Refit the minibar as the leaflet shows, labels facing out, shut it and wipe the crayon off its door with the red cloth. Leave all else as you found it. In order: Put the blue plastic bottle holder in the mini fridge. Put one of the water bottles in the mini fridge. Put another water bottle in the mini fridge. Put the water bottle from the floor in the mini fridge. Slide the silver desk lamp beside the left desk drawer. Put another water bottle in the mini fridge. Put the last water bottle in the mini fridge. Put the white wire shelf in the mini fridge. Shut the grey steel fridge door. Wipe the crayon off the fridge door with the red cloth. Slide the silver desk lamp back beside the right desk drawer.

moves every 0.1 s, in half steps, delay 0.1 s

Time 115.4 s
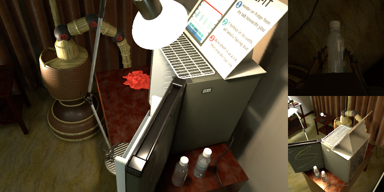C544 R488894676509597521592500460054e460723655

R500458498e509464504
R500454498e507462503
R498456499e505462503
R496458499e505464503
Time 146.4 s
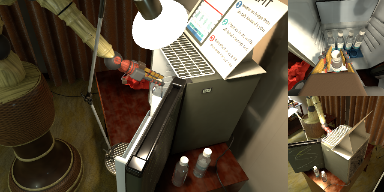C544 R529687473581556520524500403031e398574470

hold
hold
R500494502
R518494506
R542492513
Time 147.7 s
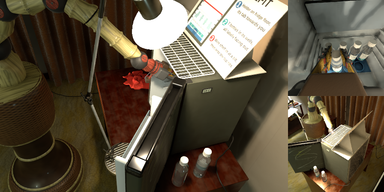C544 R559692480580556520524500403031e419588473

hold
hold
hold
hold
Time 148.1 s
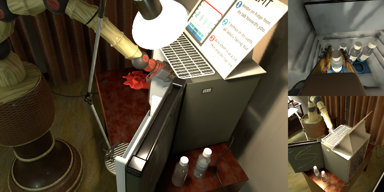C544 R559691480581556520524500403031e419588473

R499496502
R498496500
hold
hold
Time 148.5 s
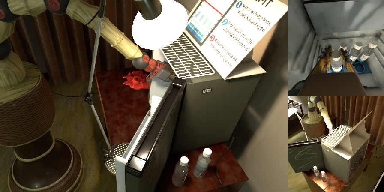C544 R560692480581556520524500403031e419588473

hold
R496496499
R496500499
R496508499
R496514499
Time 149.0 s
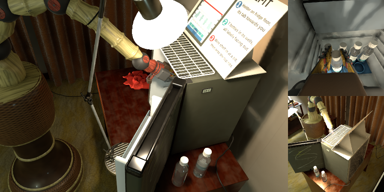C544 R560692480581556520524500403031e420588473

R494518501
R494516501
hold
R496498501
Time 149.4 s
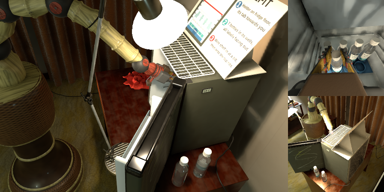C544 R559697480581556520524500403031e421592473

hold
hold
hold
hold
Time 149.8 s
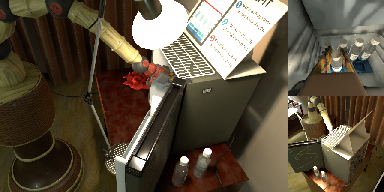C544 R559697480581556520524500403031e421592473

hold
R496492501
hold
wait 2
R496506499
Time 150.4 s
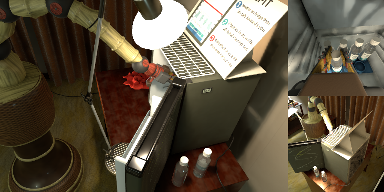C544 R559697480581556520524500403031e421591473

R496518499500500500517
R496518501
hold
hold
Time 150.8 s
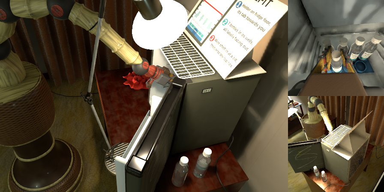C544 R559700480581556520524500403035e422594473

hold
hold
R492492500
R476482495
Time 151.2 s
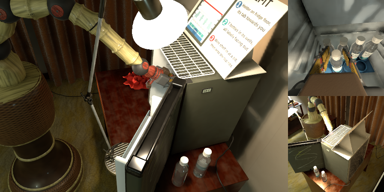C544 R559700480581556520524500403048e421594473

R457470490500500500522
R429466479
R413472469500498500500
R405496454500494500500
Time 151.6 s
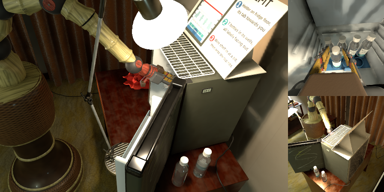C544 R547694476581556520524500403048e412585471

R407522446500492500500
R410540441500494500500
R410538441502494500500
R408534441502494500500
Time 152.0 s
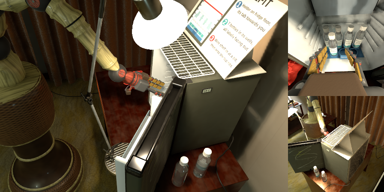C544 R531699466580555523528500404070e407583466

R406534440500494500500
R408536439
R410536439500496498500
R408536441
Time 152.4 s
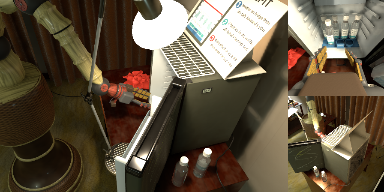C544 R510708452580554526532500405070e400583455

R409534443
R407534446502498500500
R405536446
R405536446500498498500
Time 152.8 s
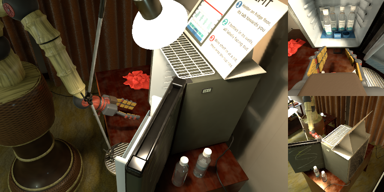C544 R492716440580554528533501406070e395585445

R407534446500496498500
R407536446501496498500
R409534443501496498500
R412534440500494498500
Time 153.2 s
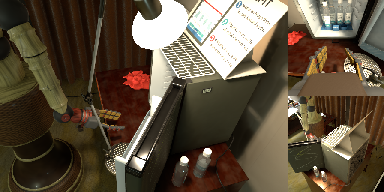C544 R473723429580552531535500406070e389589433

R415532436500494498500
R422530428501492498500
R428528420501490498500
R448522407501486498500
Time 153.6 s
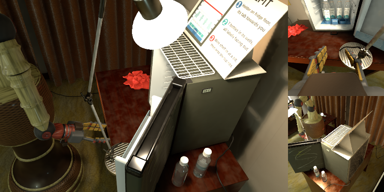C544 R456730415579550536541500409070e381596418

R469516401501482498500
R504506401501478498500
R532498410501478498500
R546490432500482498500
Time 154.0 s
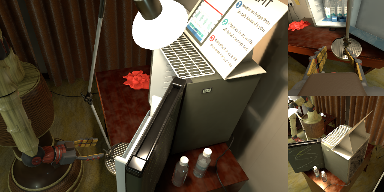C544 R455732395574547548554501416070e380606404

R539490456500488498500
R522490480
hold
hold
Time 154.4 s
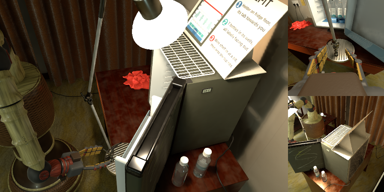C544 R461731389571547552559501419070e383609401

hold
hold
hold
R500498500
R502498500
